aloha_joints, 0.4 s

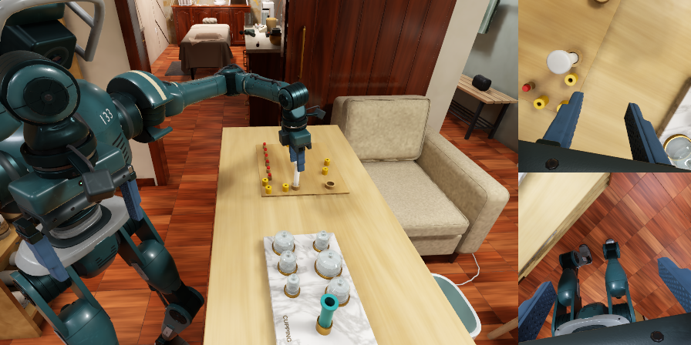R joints 124 42 -88 114 -57 101 -104, 341 -142 331, 0 0 -100, 0 -100 0, 110. L joints 76 81 -69 110 83 -95 72, 409 427 155, 9 9 -99, 70 -71 0, 46. Torso joints 420. Base. Camera 667 -290 637, -39 72 -57, 88 48 0
[1.325, 1.408, -1.212, 1.912, 1.448, -1.656, 1.262, 0.42, 2.158, 0.733, -1.544, 1.990, -0.992, 1.760, -1.820, 1.00, 0.420, 0.000, 0.000, 0.000]

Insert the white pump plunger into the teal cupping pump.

[1.281, 1.527, -1.210, 1.835, 1.462, -1.589, 1.091, 0.42, 2.158, 0.733, -1.544, 1.989, -0.993, 1.761, -1.820, 1.00, 0.420, 0.000, 0.000, 0.000]
